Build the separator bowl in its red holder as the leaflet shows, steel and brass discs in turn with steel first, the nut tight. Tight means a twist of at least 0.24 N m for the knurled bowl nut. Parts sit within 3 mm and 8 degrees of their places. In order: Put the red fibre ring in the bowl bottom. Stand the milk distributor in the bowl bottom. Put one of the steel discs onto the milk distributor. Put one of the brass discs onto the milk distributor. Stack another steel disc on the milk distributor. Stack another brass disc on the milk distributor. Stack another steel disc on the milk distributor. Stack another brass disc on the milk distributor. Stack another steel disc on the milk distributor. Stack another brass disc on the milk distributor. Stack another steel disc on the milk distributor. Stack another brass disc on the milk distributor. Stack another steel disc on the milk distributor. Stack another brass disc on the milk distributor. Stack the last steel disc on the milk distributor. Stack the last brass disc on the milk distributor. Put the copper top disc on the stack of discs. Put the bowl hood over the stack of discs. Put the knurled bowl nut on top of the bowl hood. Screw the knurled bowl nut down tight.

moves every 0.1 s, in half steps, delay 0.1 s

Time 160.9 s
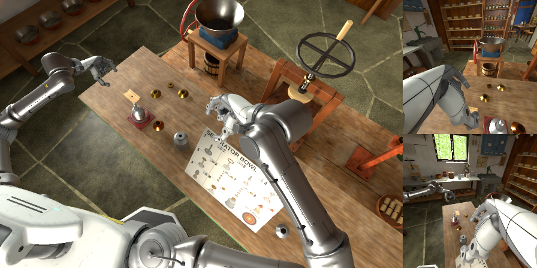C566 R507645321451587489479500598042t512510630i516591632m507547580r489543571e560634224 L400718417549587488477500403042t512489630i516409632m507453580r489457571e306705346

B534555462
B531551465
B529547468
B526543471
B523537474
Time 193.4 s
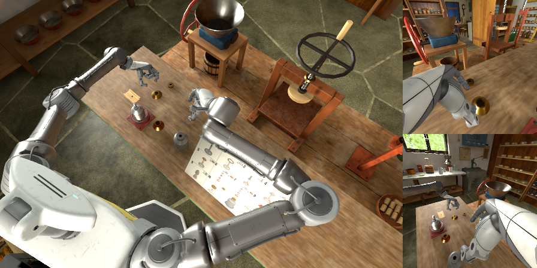C566 R489699366450587501502500600042t512511631i516591632m507547580r489543571e568654268 L434768444526586456416498446027t515479623i516419624m507453580r489457571e357711377

Lt499505503
Lt499502501
hold
Lt500500501
hold
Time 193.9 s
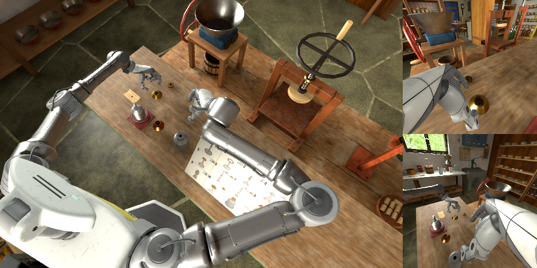C566 R488699365450587501502500600042t512511631i516591632m507547580r489543571e568654268 L435772443526587457416498446037t513486627i516412629m507453580r489457571e359713376

L500498496
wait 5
L502498496
hold
hold
L503510490
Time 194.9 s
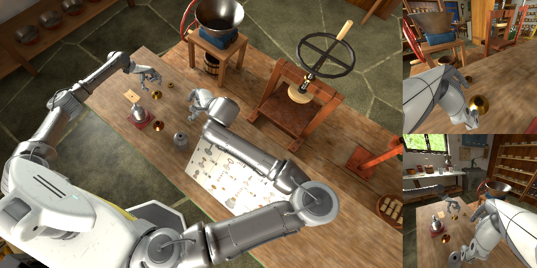C566 R488699365450587501502500600042t512511631i516591632m507547580r489543571e568654268 L435773443526587457416498446037t513486628i516412629m507453580r489457571e359713376

L508526481
L512538477500502500500
L513540474
L514534476
L508526481t500498497i500502498
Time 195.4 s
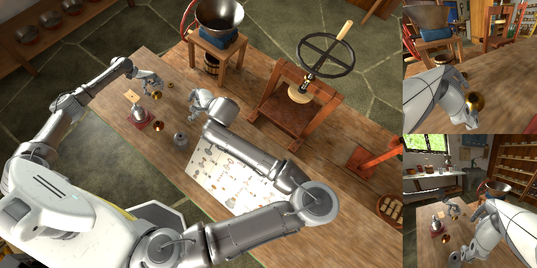C566 R488699365450587501502500600042t512511631i516591632m507547580r489543571e568654268 L437780439525587457415498447037t513486628i516412629m507453580r489457571e360718374

L503516488t501495495i500505495
Lt501495495
L502512496i501506497
Li501506499
Lt500496504
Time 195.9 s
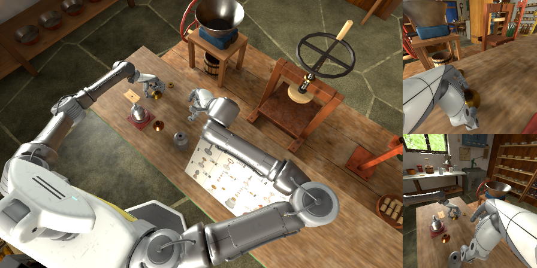C566 R488699365450587501502500600042t512511631i516591632m507547580r489543571e568654268 L439783437525587457416498447032t514483622i516417623m507453580r489457571e361720373

Lt501484502i502514497m500500497r500499497
Lt502474498i504523492r500500497
L497508494t502472495i504526490m500500496r500500497
L499500494t502472494m500500497r500500497
L499490494t502472494m500500497r500500497
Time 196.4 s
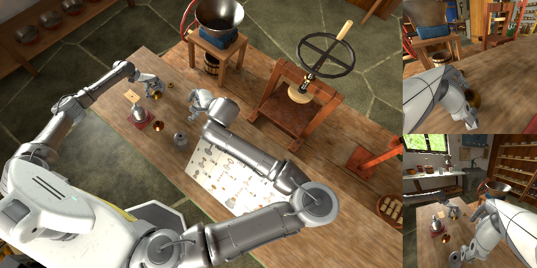C566 R488699365450587501502500600042t512511631i516591632m507547580r489543571e568654268 L439783437525587457416498447031t514482624i518418624m507453577r489457568e361719373

L499476494t503472493m500500497r500500497
L498460496t503471492m500500497r500499497e487484507
L498450496t503471491m500500497r500499497e485478510
L498452498t503471491m500500497r500499497
L500470498t503471491m500500497
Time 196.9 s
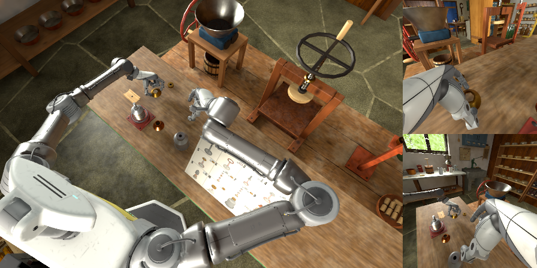C566 R488699365450587501502500600042t512511631i516591632m507547580r489543571e568654268 L439776437525587457416498446031t514483626i517418624m507453572r489456563e356717374

Lt503471491m500499497r500499498
Lt503471491
Lt503471491m500499499r500498499
L498494496t503471491
L497478494t503471492
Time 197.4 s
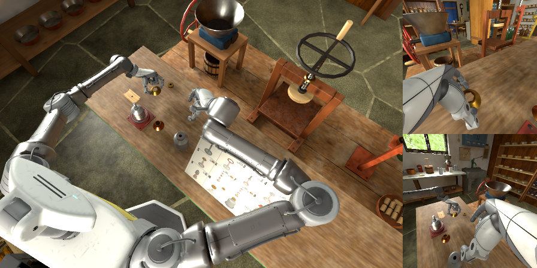C566 R488699366450587501502500600042t512511631i516591632m507547580r489543571e568654268 L439773437525587457416498446031t514483625i517418624m507452568r489454560e355716374

L495456492t503471492
L485436488500494500500t503471492
L473424477500490500500t503471492
L458422466500488498500t503471492
L449426457500486498500t503471491i504525491
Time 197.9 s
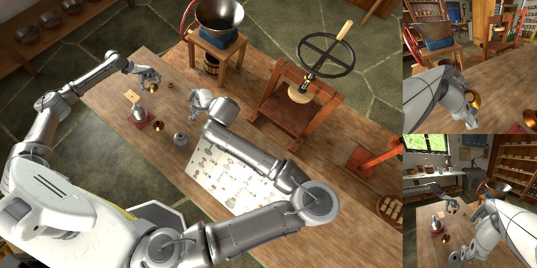C566 R488699366450587501502500600042t512511631i516591632m507547580r489543571e568654268 L436760434527587458418498443031t514483625i517418624m507452568r489453560e345712374

L442434450498484500500t503471491
L438442446498486500500t504471491e410468467
L438450442498486498500t503471492e412464463
L439456438498484498500t503471492
L445466431498482500500t503471492
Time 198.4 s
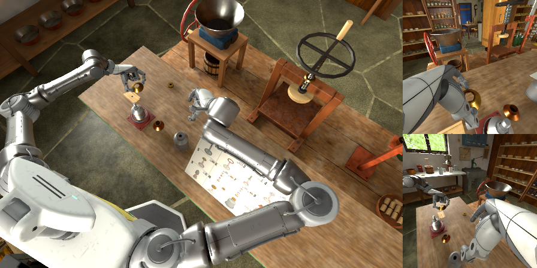C566 R488699366450587501502500600042t512511631i516591632m507547580r489543571e568654268 L421744421533587463427499432031t514482625i517418624m507452568r489453560e319704364

L457478430498482500500t504471491
L482494444498488498500t504471491
L504508461498492498500t504471491
L510508481t504471491
Lt504471491
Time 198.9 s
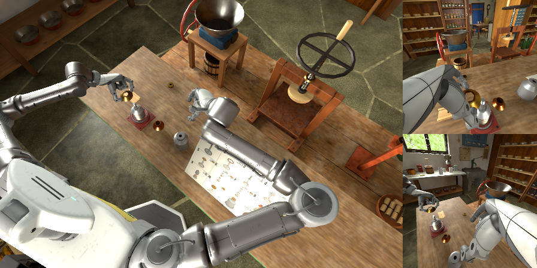C566 R488699365450587501502500600042t512511631i516591632m507547580r489543571e568654268 L413740406538586467437498423031t514482625i517418624m507452568r489453560e304699354

Lt504471491
L500498496t504471491
L501498494t504471491
L515502486t504471491
L528510477t504471491
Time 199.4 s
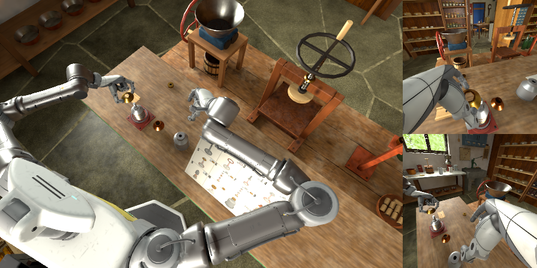C566 R488699365450587501502500600042t512511631i516591632m507547580r489543571e568654268 L413740405538586467437498422031t514482625i517418624m507452568r489453560e304700353

L532530475t504471491
L528550477
L514562484502498500500
L503562494
L500552496
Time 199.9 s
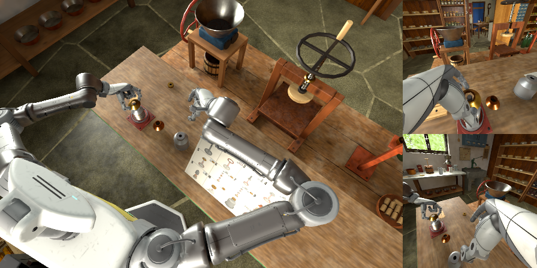C566 R488699366450587501502500600042t512511631i516591632m507547580r489543571e568654268 L420751401538586467437498422031t514482625i517418624m507452568r489453560e307709352

L500538498500500500500t503479495i502520494
L500520498t501492499i500507499
L500508498t500501500i500500501
Lt500501501i501499501
Lt500502502i501499501
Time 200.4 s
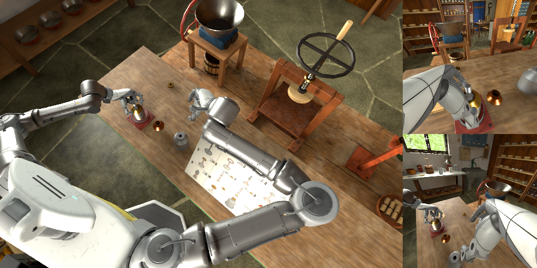C566 R488699366450587501502500600042t512511631i516591632m507547580r489543571e568654268 L420760401538586467437498422031t514482625i516417625m507452568r489453560e309714350

Lt499504503i500496503m500501503r500501503
L500494498t498507505i499493506m500501506r500501505
L496476502t498508504i499494506m500500506r500501506
L491454507500502500500t500503502m500500507r500501506
L487432509500508500500i500499501m500500506r500502505
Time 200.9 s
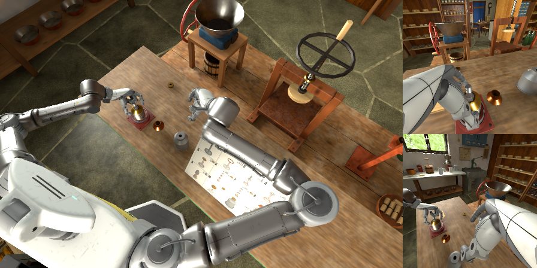C566 R488699366450587501502500600042t512511631i516591632m507547580r489543571e568654268 L420758401538587468437498422042t512489631i516410631m507453573r489454565e308713351

L489420511498516502500t501497498i500502498m500501505r500502505
L509422509498526502500t502493493i500505495r500501503
L533432507496534500500t501495494
L557450506496538500500t501496495i500504495
L573464506498538500500t501498497i500504496
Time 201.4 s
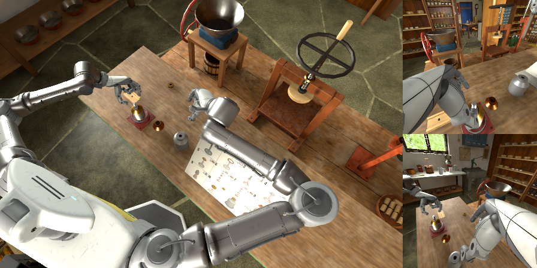C566 R488699365450587501502500600042t512511631i516591632m507547580r489543571e568654268 L420740404531586460424497435034t514484626i516414628m507453580r489456572e311700360

L581482508498536500500
L583498507500536498500t500498499
L579514504500536498500t499500503i500502500
L572526501500536500500t500492501i501510497m500500498r500500497
L560538498502536500500t500499499i500500499m500500501r500501500
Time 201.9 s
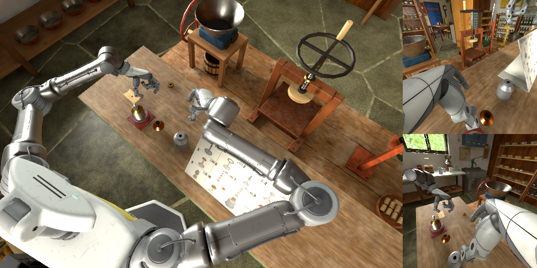C566 R488699366450587501502500600042t512511631i516591632m507547580r489543571e568654268 L441737406515585450406496465029t514482623i516418624m507453580r489456572e336703374

L548548493502534498500m500500501
L531554487502534498500r500500501
L514558482502536498500i500498501
L500560478504536498500
L489562475504536500500
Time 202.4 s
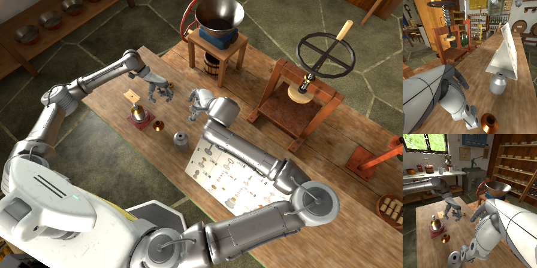C566 R489699365450587501502500600042t512511631i516591632m507547580r489543571e568654268 L451750404499585448400498498028t515481622i517418623m507453580r489457571e357709378

L483558472504534500500
L481550472502532500500
L483542474502522500500
L488532479502512500500
L493518487
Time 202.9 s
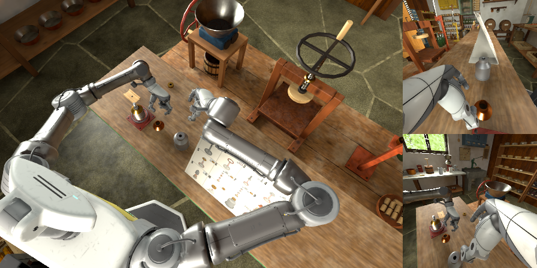C566 R489699365450587501502500600042t512511631i516591632m507547580r489543571e568654268 L447766397485586452404499527028t515481622i517418624m507453580r489457571e363714376

hold
hold
hold
Rt500499500i500501500m500500501
Rt499495502i502506502m499500512 L498498498
Rt498488504i505510504m498513536
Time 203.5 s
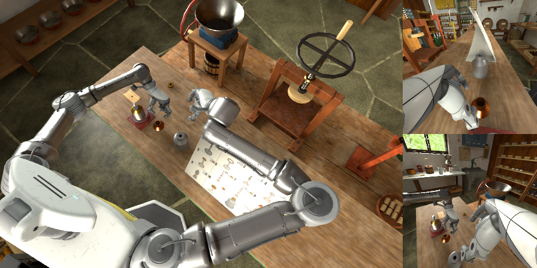C566 R489699365450587501502500600042t512511631i516591632m507547580r489543571e568654268 L446768396484587453404498529028t515481622i517418624m507453580r489457571e363715376

Rt497483502i506515503m499545550
Rt498485500i506512501m501560540
Ri505507500m502545517
Ri503505499m502526502
hold
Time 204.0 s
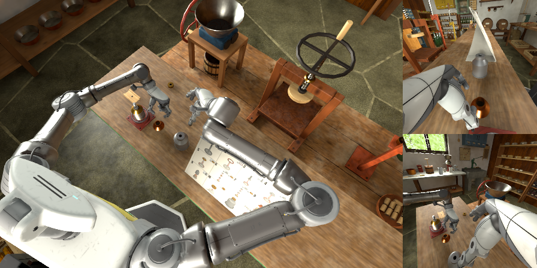C566 R488699365450587501502500600100t509491633i525610635m507605635r489543571e568654268 L446768396484587453404498529028t515481622i517418624m507453580r489457571e363715376

Rm500506500
hold
R498500498 L498500496
R494510497499502494500 L497512490500502500500
R490526497499502486500t501505501i500496501m500497500 L494526483
R481552496500502480500t501508501i500493501m500494500 L490538477
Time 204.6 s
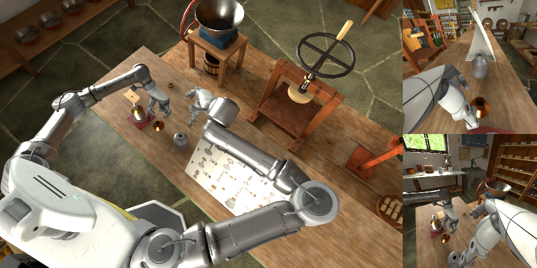C566 R488700365451587501503501600104t509490633i525613635m507613635r489543571e567654268 L446769395484587453404498529028t515481622i517418624m507453580r489457571e363716375

R474574497500504476500 L489542475
R469588495500504476500t501505500i500496500m500494500 L492536477
R469590495500504476500i500496500m500494501 L494526481t500498500i500502500
R471592495498504478500t500501500i500501500m500499500e476558555 L495514488t501495500i500505500
R471592495498504478500t500509501i500497500m500496500r500500499e471558553 L497506494i500505500e506496503
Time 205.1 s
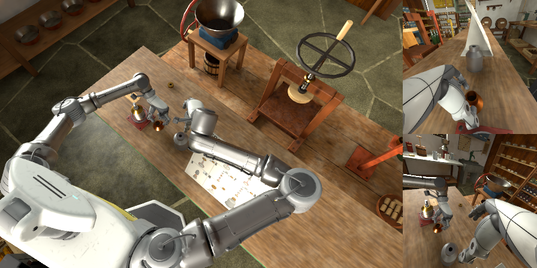C566 R483720365471596501506500600088t510500634i525604636m507604635r489543571e564666280 L444779389484587453405498530028t515480622i517419624m507453580r489457571e360722372

R473592495500504478500t500501500i501500500m500499500r500500501e469562549 Lt501496500i501505500e506494503
R473592495500504478500t500502500 Lt501496500i501505500
R475590495500502478500t499496499i500499499r500500501 L500498498t501496500i501505500
R479580496500502478500i500499500 Lt501495500i501505500
R486564497498504482500i500499500e466538536 Lt501495500i500505500
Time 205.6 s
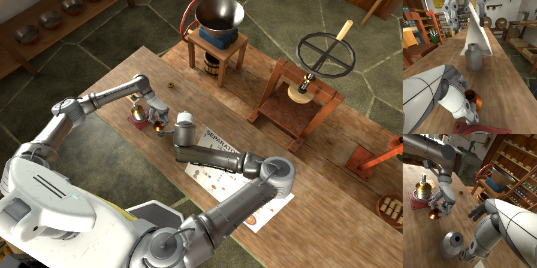C566 R477746364491600501510500600084t511502634i526603636m507602635r489543572e555683293 L444780389484587453405498530017t516473622i518427624m507453580r489457571e360721372

R492544497499502488500 Lt500496499i500504499
R498522496 Lt501487496i502513494m500500497r500500498
Lt502478492i504522489r500500497
Lt502476491i504523488m500500496r500500497
Lt503474491i505524488m500500497r500500497
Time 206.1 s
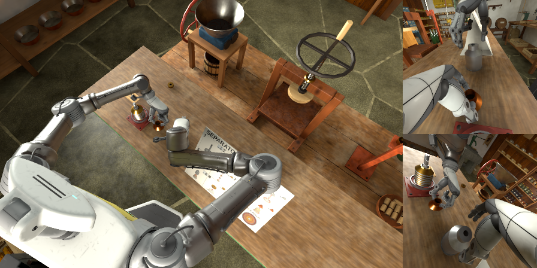C566 R475756364500600500511500599085t510500634i526602636m507602635r489543572e550689298 L444780389484587453405498530013t516471622i518430623m507453578r489456569e360721372

Lt502474491m500500497r500500497
L500494498t502475491m500500497r500500497
L500476498t502475491m500500497r500499497
L500452500t502475491m500500497r500499497
L503426508500496500500t502475491m500500497r500499497
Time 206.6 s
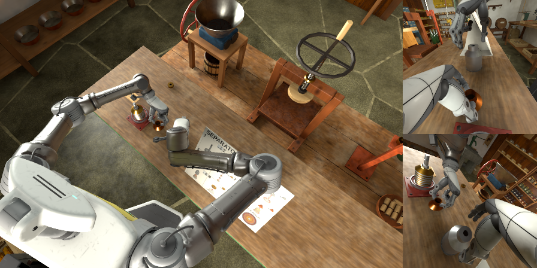C566 R475756364500600500511500599085t510500634i526602636m507602635r489543572e550689298 L444778389484587453405498530013t516470622i518430623m507453573r489456565e360721372

L504406516500490500500t502475491m500500497r500499497
L504400524500488500500t502475491m500499497
L502402534500486500500t502475491r500499499
L493410549500486500500t502475491r500499499
L478420561498488500500t502475491m500499499
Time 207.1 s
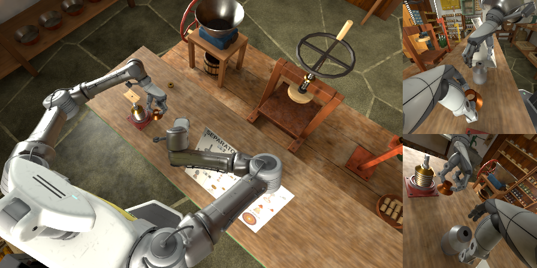C566 R475756364500600500511500599085t510500634i526602636m507602635r489543572e551689298 L445755395488587452402498521013t516470622i518430623m507452569r489455561e356711377

L454440561498490500500t502475491e485456514
L433452553500492500500t502475491e471460509
L417462537500494500500t502475491
L416470521500496500500t502475491
L432482503500498500500t502475491
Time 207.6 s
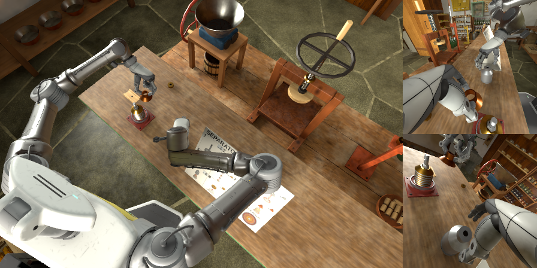C566 R475756364500600500511500599085t510500634i526602636m507602635r489543572e551689298 L431740410493587451401499512013t516470622i518430623m507451568r489454560e348701379

L455492491t502475491
L479498490t502475491
Lt502475491
Lt502475491
Lt502475491
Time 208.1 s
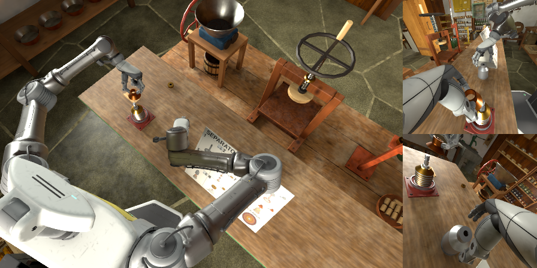C566 R475756364500600500511500599085t510500634i526602636m507602635r489543572e551689297 L420738410493587451401499512013t516470622i518430623m507451568r489454560e339699377

Lt502475491
Lt502475491
R498498500 Lt502475491
Lt502475491
Lt501475491
Lt501475491
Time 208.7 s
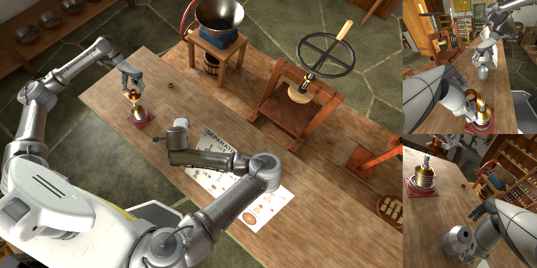C566 R475756364500600500511500599085t510500634i526602636m507602635r489543572e550689298 L420738410493587450401499512013t516470622i518430623m507451568r489454560e339699377

Lt501475491
Lt501475491
R500508498 L498498484t501475491
R500524498 L496502466504500502500t501475491
R502538496 L496518458506498501500t501475491
R502546496 L496542458506500501500t501475491
R502546498e492530497 L497558470504500502500t501475491
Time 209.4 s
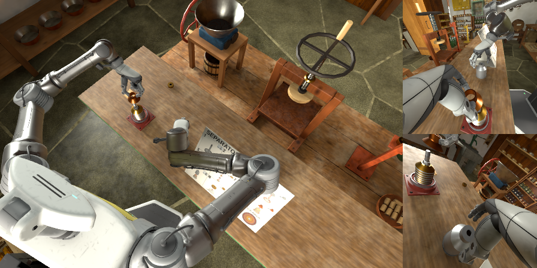C566 R475761365500600500511500599085t510500634i526602636m507602635r489543572e550693297 L420740405493588453401498511013t516470622i518430623m507451568r489454560e335700375

R502538500e492522499 L501560486t501475491
R502524498t501505500i500497500m500497500e494516499 L502552496t501475491
R502512498t501506500i500496500m500495500e496508500 L500540496t501475490
Rt501506500i500496500 L500524496t500487496i502513495
Rt501506501i500496500m500495500 L500510498t500500501i500501500
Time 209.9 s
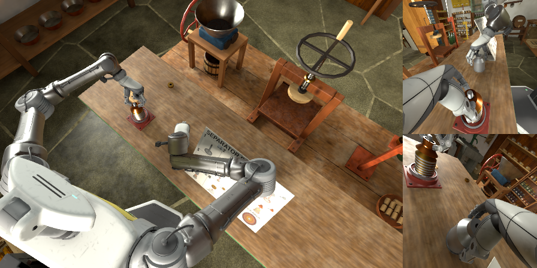C566 R475770365500600500511500599079t511504634i526599636m507599635r489543572e548698297 L419754401492588454401497511013t516470622i518430623m507451568r489454560e334707372

Rt500501501i500496500m500495500 L502502498t500501500i500499500
R500498498i500496500m500495500
Rt500498500i500496500m500495500 Lt500500499i500500499
Rt500498500i500496500m500495500 Lt500501500i500499500
Rt500497500i500495500m500495500 L500486500t499505500i499495500m500500501r500500501
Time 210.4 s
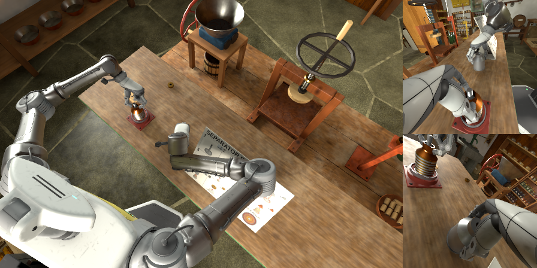C566 R475770365500600500511500599070t511506634i526593636m507592635r489543572e548698297 L420756401492589454401497511016t516472622i518428624m507451568r489454560e334708371

Ri500495500m500500499 L501466506t499508500i499491500m500501506r500502505
Ri500495500m500501500 L502446518500496500500m500502508r500501506
Rt500498500i500495500 L499436532500488500500m500502508r500501506
Rt500511500i499494499m500493499r500500498 L490444539500480498500m500500506r500501506e495468511
Rt501527498i499488498m500485497r500500497 L480464542500472498500m500500504r500501505
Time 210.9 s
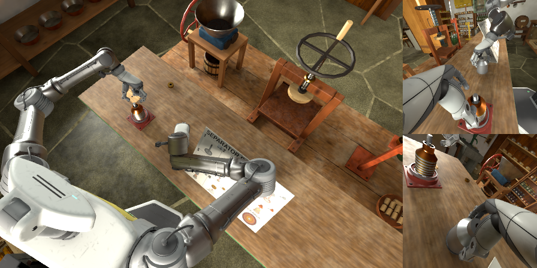C566 R475770365500600500511500599070t511503634i526587636m507591635r489543572e548698297 L419747405494589454400497507028t515480622i517419624m507453575r489455566e334704373

Rt502539495i498483497m500481495r500500497 L470486541498466498500
Rt502536495r500500497 L466502540498464498500
R500486498t502538494i498479497m499481496r500500497 L462514538500464498500m500500501
R498464500t502537494r500500497 L460520536500464498500
R489438509t502537494i498479496r500500497 L459522534500464498500
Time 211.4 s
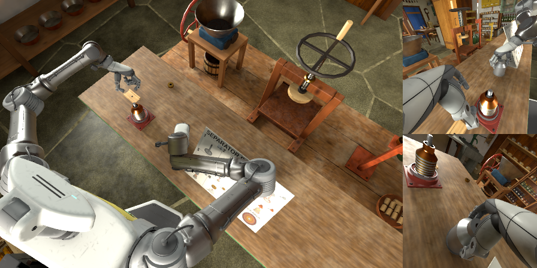C566 R475769365500600500511500599063t511507634i526586635m507587635r489544567e548698297 L412744417510588453403499477028t515481622i517418624m507453580r489456571e326701370

R478418522500496498500t502538494m500481495r500501497 L461524530500464498500
R466412536500492500500t502538494i498480496r500501497e479438546 L464524526500464498500
R457416547500492500500t502539494i498481496m500482495r500501497e467438554 L472520521500466498500
R449422554500494500500t502539494e459446554 L479514514500472498500
R445428556500494500500t502539494r500501498e449454556 L488506505500480498500
